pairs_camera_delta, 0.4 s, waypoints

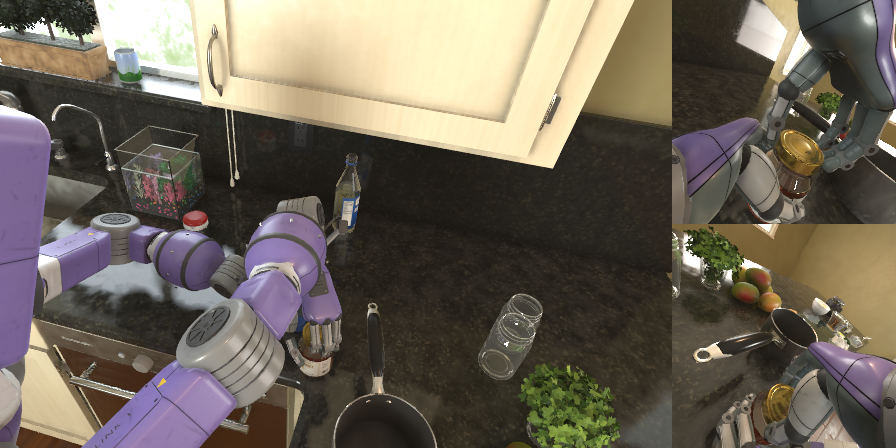R -26 201 752, -9 78 62, 37 60 -71, 54, tips 15 10 124, 21 78 125, 4 80 125, -12 74 121. L -35 248 784, 38 90 -24, -87 25 -43, 60, tips 15 -8 125, 21 -82 125, 4 -85 125, -13 -84 121. Camera 726, 9 -78 -62

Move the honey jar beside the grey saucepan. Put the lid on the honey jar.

R: position x=+0 y=+1 z=+0 rotation rx=+0.0 ry=-0.1 rz=+0.0 grip=+10 thumb thumb_x=+0 thumb_y=-6 thumb_z=+0 index index_x=+0 index_y=+7 index_z=+0 middle middle_x=+0 middle_y=+7 middle_z=+0 ring ring_x=+0 ring_y=+9 ring_z=+0 | L: position x=+0 y=+0 z=+0 rotation rx=-0.2 ry=+0.1 rz=+0.3 grip=-15 thumb thumb_x=+2 thumb_y=-33 thumb_z=-6 index index_x=-1 index_y=+17 index_z=-2 middle middle_x=+1 middle_y=+11 middle_z=-2 ring ring_x=+0 ring_y=+5 ring_z=+0
